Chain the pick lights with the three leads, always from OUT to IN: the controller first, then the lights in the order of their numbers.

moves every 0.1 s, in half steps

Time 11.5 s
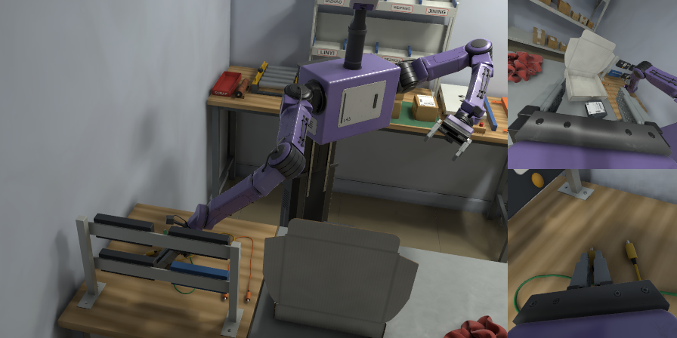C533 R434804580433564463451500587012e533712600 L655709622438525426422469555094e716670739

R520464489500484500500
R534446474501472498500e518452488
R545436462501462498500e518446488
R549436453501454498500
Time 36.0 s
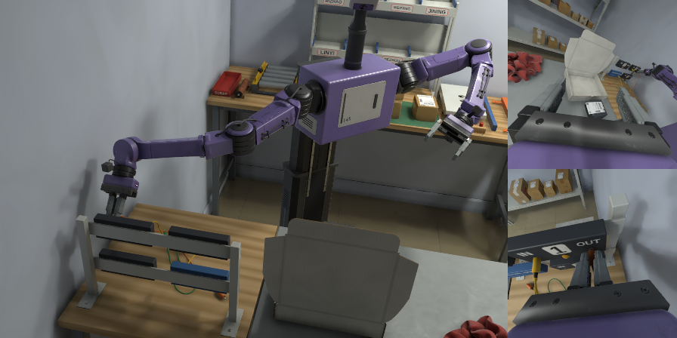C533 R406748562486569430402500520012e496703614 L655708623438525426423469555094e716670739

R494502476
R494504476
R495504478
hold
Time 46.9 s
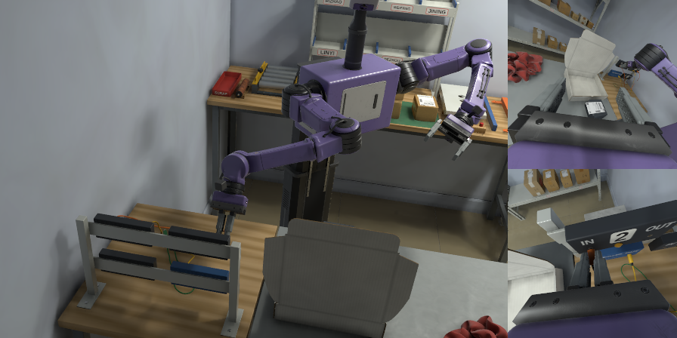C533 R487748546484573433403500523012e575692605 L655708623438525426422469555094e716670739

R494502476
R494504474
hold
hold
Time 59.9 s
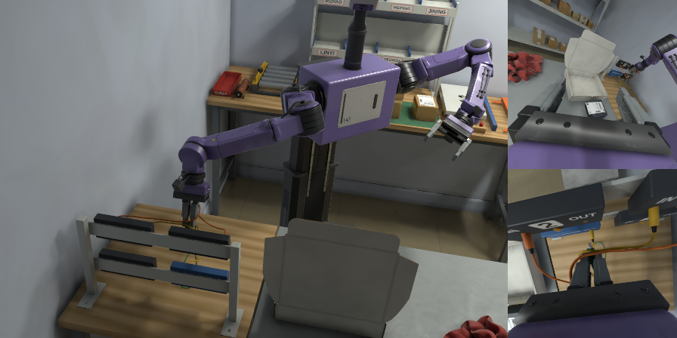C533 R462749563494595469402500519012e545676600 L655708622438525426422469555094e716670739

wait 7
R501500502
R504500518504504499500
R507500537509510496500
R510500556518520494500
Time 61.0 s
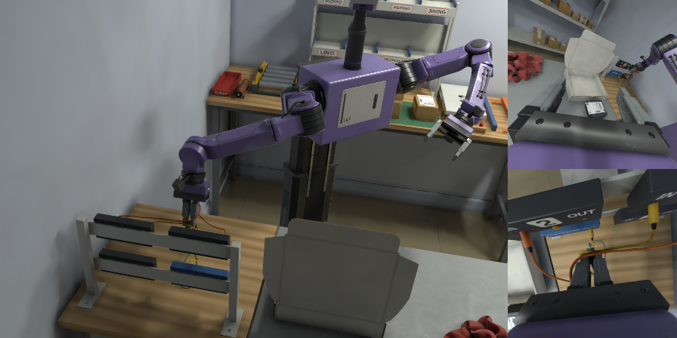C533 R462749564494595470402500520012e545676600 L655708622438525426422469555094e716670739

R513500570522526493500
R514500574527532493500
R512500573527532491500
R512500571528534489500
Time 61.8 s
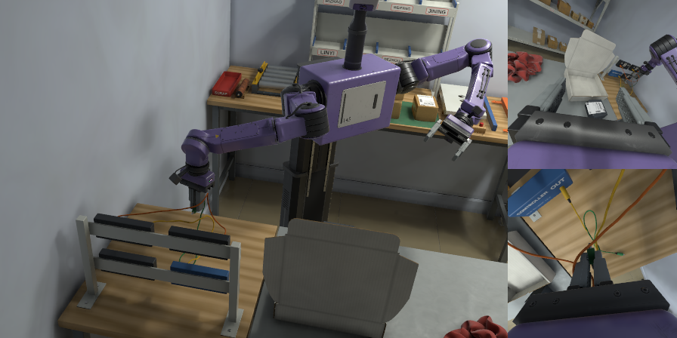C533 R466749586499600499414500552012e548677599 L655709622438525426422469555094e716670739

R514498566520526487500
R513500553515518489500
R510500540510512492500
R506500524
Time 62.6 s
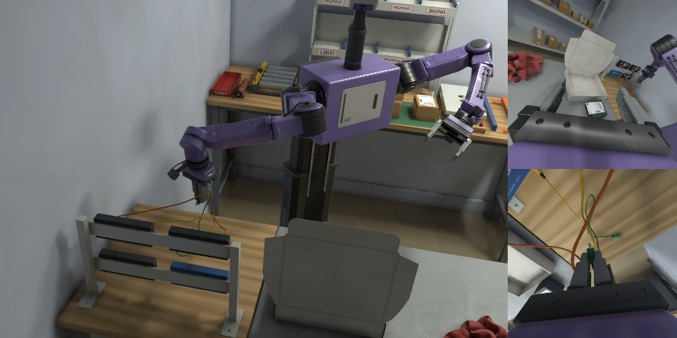C533 R468749597507599508422500563012e547677599 L655709622438525426422469555094e716670739

hold
hold
hold
R498478501
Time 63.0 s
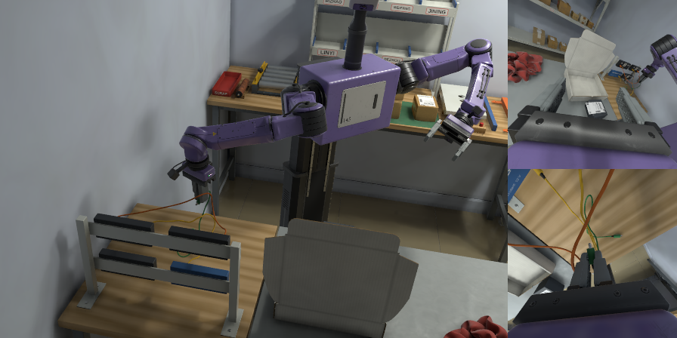C533 R468749597507599508422500563012e547677599 L655708622438525426422469555094e716670739

R496452501e503484505
R489420487495492505500
R485402471489484510500
R483408448480474513500
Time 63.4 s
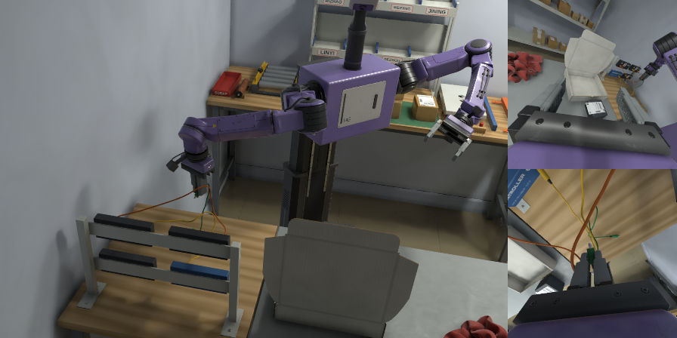C533 R467739595505600506420500560012e547673601 L655708622438525426422469555094e716670739

R481424429476468514500
R482452417471464515500
R483476409471462515500
R484500405469462515500
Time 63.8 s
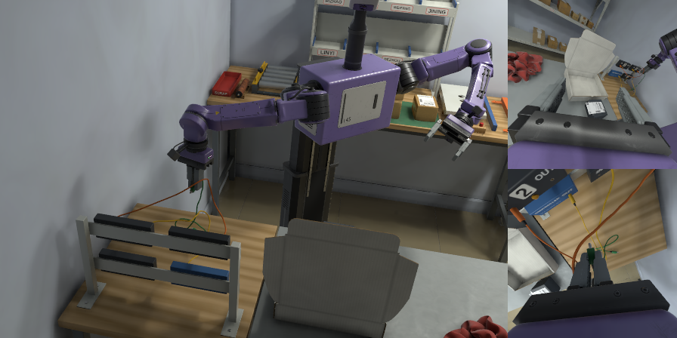C533 R465730586498600495412501547012e548668603 L655709622438525426422469555094e716670739

R486520401467462514500
R490546404468464512500
R490570411468468510500
R493586430478476507500e481538485
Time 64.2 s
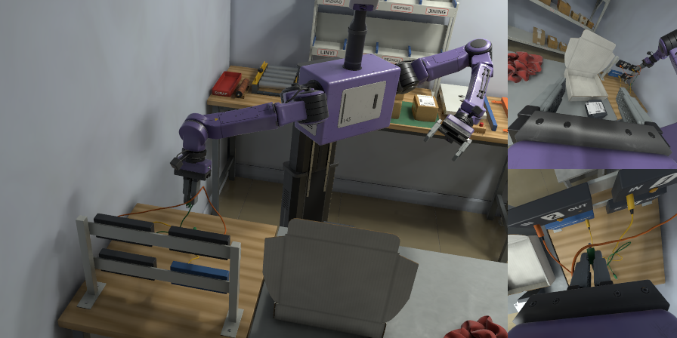C533 R463733571494597478404500528012e546669602 L655708622438525426422469555094e716670739

R494588451484484504500
R497574472
R499554487
R501530496
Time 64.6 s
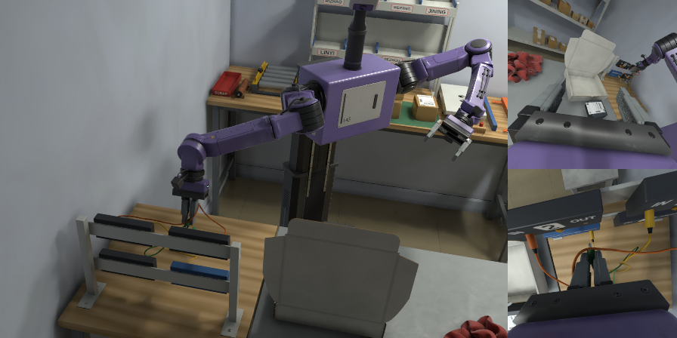C533 R462747562494595469402500519012e544674600 L655709622438525426422469555094e716670739

hold
hold
hold
hold
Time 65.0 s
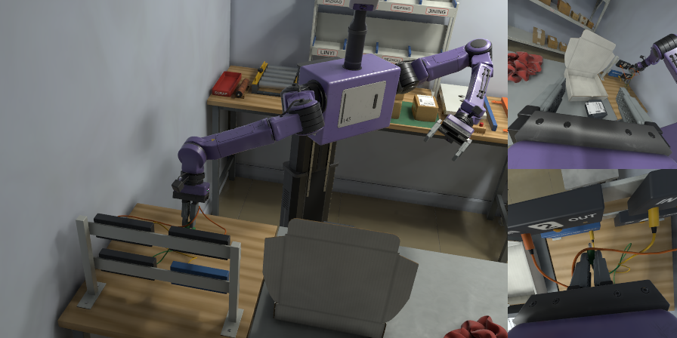C533 R462749562494595469402500519012e544675600 L655708622438525426422469555094e716670739

hold
hold
hold
hold
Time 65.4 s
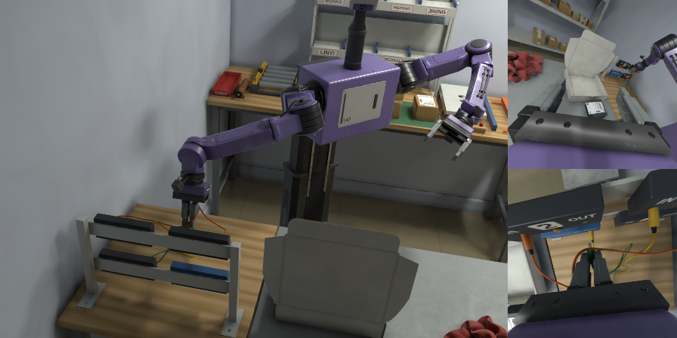C533 R462749562494595469402500519012e544675600 L655709622438525426422469555094e716670739

hold
R496502476500502500500
R493502455
R491502448500504500500
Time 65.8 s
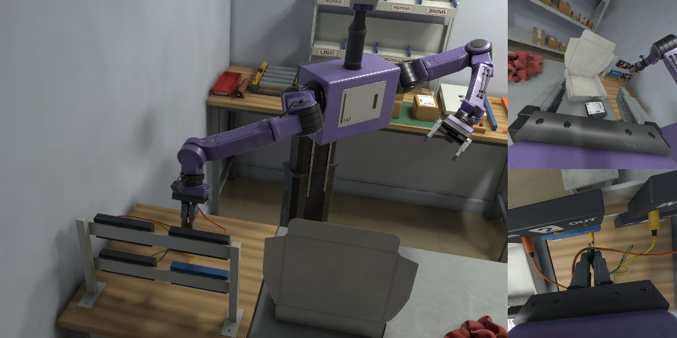C533 R461749560494595469402500520012e543676599 L655708623438525426422469555094e716670739

R493502457500502500500
R493502471
R497500481
R498498485
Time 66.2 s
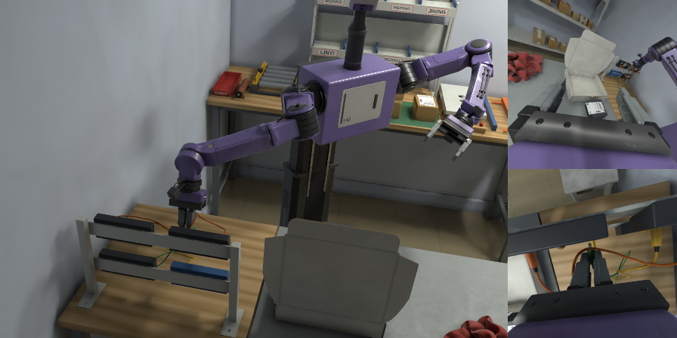C533 R460749554494595469402500521012e541679599 L655709622438525426422469555094e716670739

R498498485
R497500487
R497500489
R496500491
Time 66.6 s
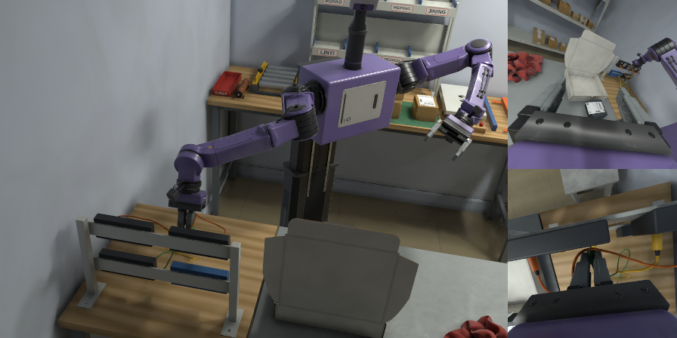C533 R460749553494595470402500521012e540679599 L655708623438525426422469555094e716670739

R496500491
hold
hold
hold
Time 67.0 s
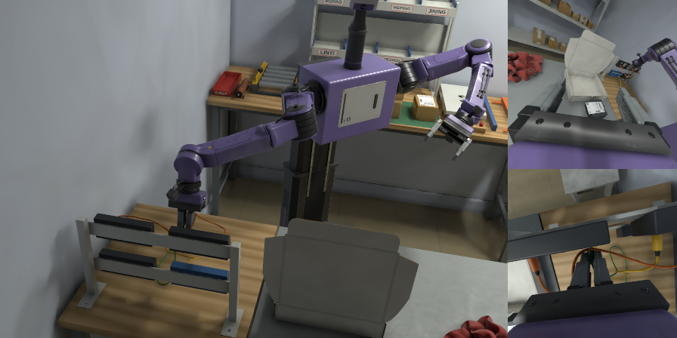C533 R460749553494595470402501521012e540680599 L655708623438525426422469555094e716670739

hold
R497500489
R496500484
R495500480
R493500478
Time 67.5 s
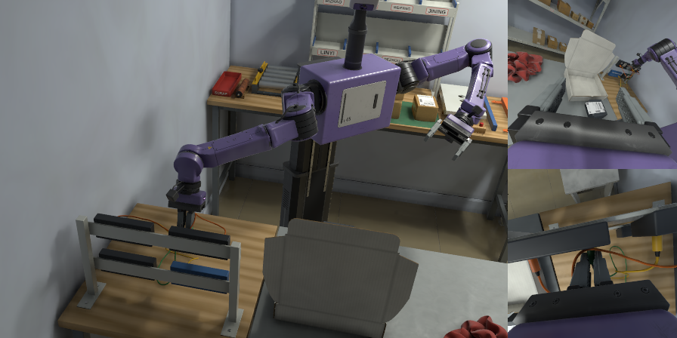C533 R460749552494595470402500521012e539680599 L655708623438525426422469555094e716670739

hold
hold
hold
hold
R498500493
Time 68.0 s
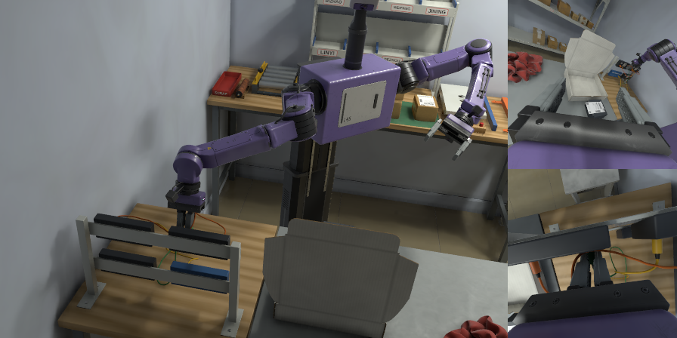C533 R460749551494595471402501521012e539680599 L655708623438525426422469555094e716670739

R498498499
R499498502
hold
R499498502
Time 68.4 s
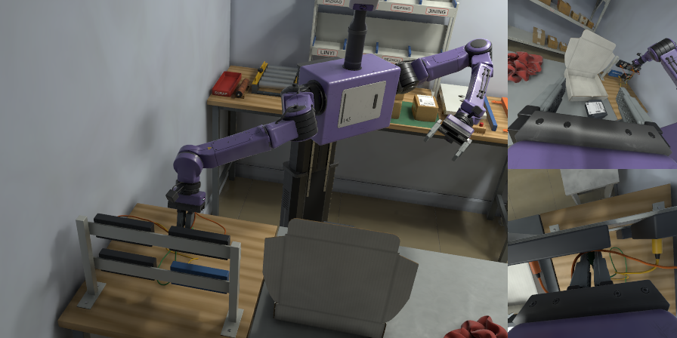C533 R460749551494595470402500521012e540679599 L655709622438525426422469555094e716670739

hold
hold
R499498502500500500522
hold
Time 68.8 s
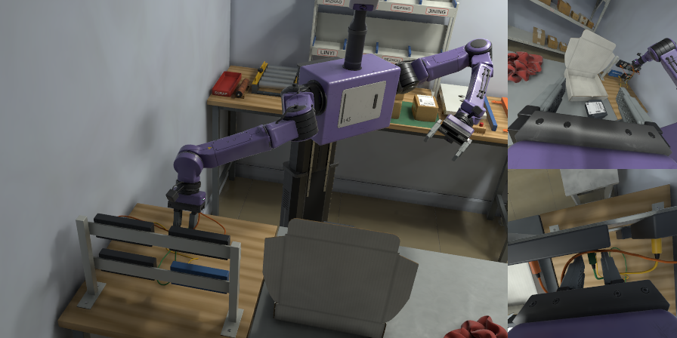C533 R460749551494595469402500521034e540679599 L655709622438525426422469555094e716670739

hold
hold
R502490509
R506474526
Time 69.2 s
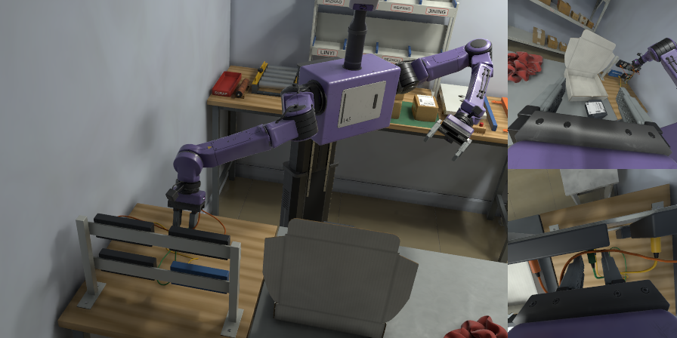C533 R460748552494595470402500521034e540679599 L655709622438525426422469555094e716670739

R510456548498504501500
R515444568498512501500
R516446572496524501500
R512456565496536501500
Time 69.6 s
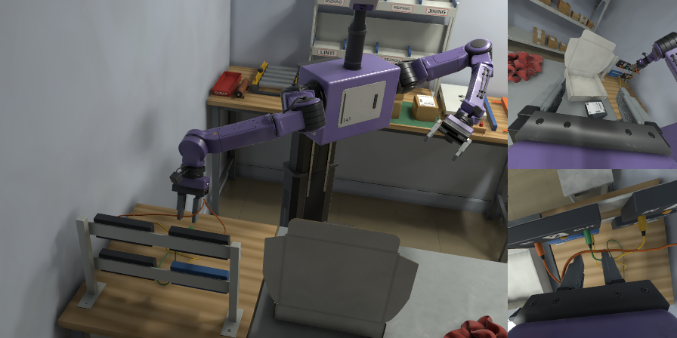C533 R461741560492595468403500526034e545673600 L655708622438525426422469555094e716670739

R509470552496546501500
R506480541495550503500
R503486536493552502500
R501490535493552504500
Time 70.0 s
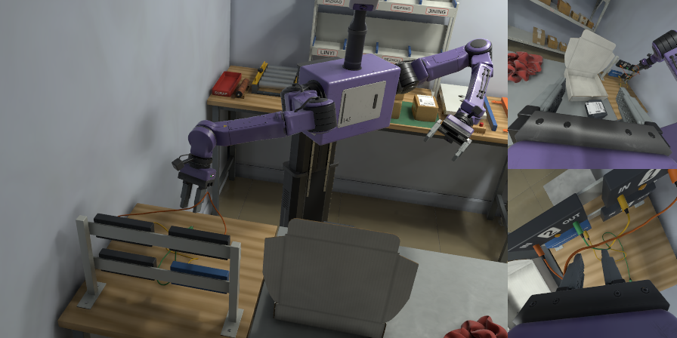C533 R463737568483593469413500549034e554674601 L655709622438525426422469555094e716670739

R499492535493552504500
R499496535495552505500
R500500533495552505500e542548498
R498502532497554505500
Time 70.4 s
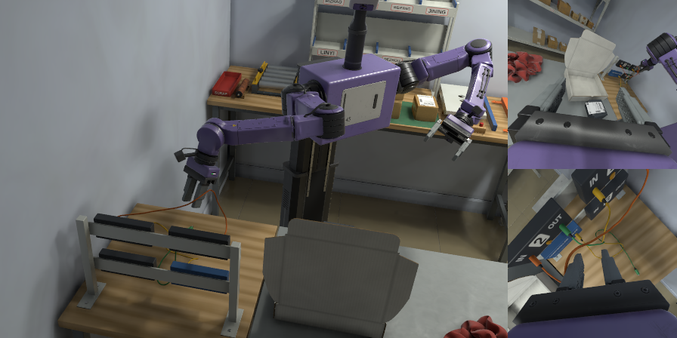C533 R462736574471591472432501573034e561679601 L655708622438525426422469555094e716670739

R496504532497554505500
R496506532497552505500
R495510534497552505500
R495510534496552507500
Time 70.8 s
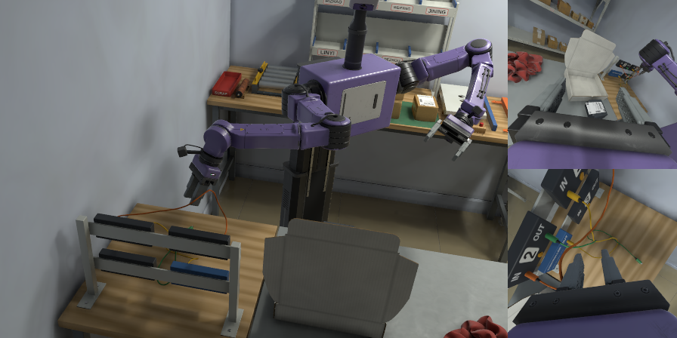C533 R462737578462590479452501588034e566687601 L655709622438525426422469555094e716670739

R495512534498552508500
R495514534498552508500
R495518534498552506500
R495520534498554506500
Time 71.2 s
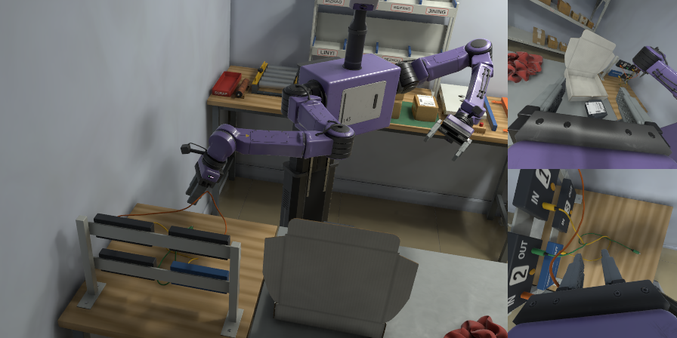C533 R461740584454588491482501598034e569695602 L655709622438525426422469555094e716670739

R493522533500554506500
R493524535500554508500
R493526535500552508500
R493528535500552506500e493558504
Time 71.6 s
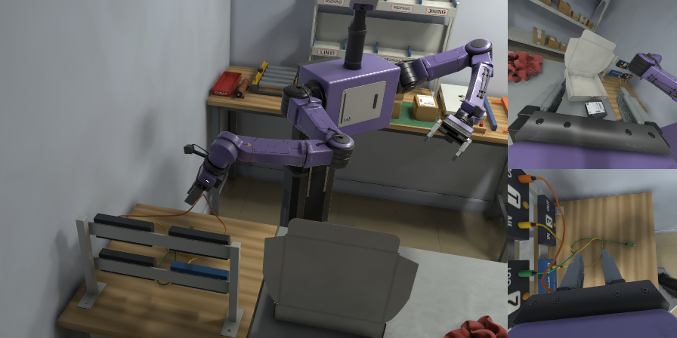C533 R460743589450586505511501599034e570703603 L655709622438525426422469555094e716670739

R493530535502552507500e489552503
R492532537502552507500e482554504
R492534537502552507500
R492536537502552507500
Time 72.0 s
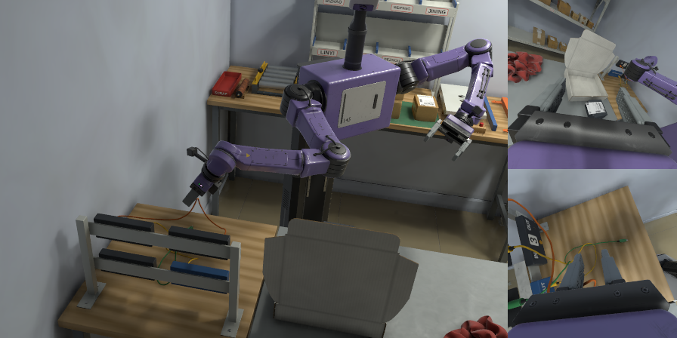C533 R459748595450584520538501593034e568711603 L655708622438525426422469555094e716670739

R492538537505554505500
R492540537505554505500
R492542537505554505500
R490544539505552505500
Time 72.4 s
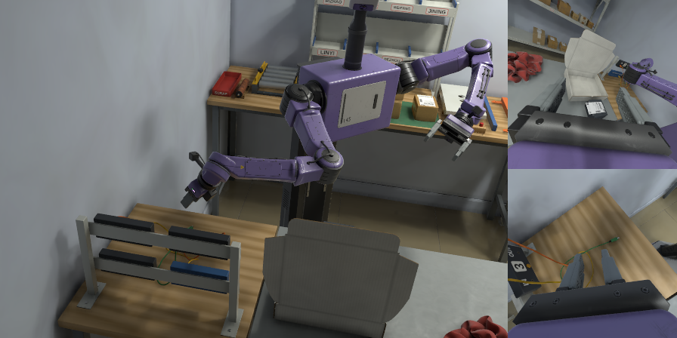C533 R458755600455582535563500578034e563717603 L655709622438525426422469555094e716670739

R490546539505552505500
R490548539505552503500
R492550537505552503500
R492552537505552503500
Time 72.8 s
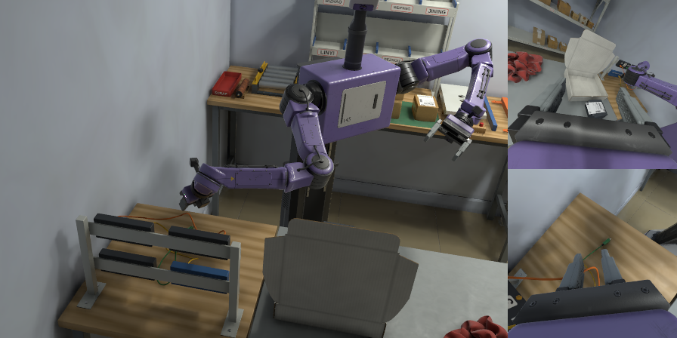C533 R456762606465580549582500557034e556722603 L655708622438525426422469555094e716670739

R492554537505552503500
R490556537505552503500
R490558537506552502500
R490558537506552502500
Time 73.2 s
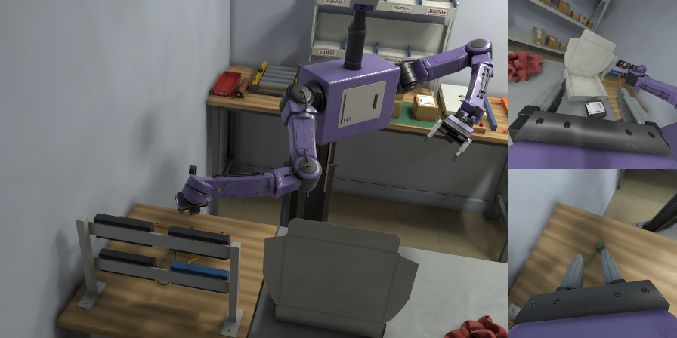C533 R455771612479578559595500532034e548726604 L655709622438525426422469555094e716670739

R490560537506554502500
R490562537506552502500
R491562535506554502500
R491564533504552499500
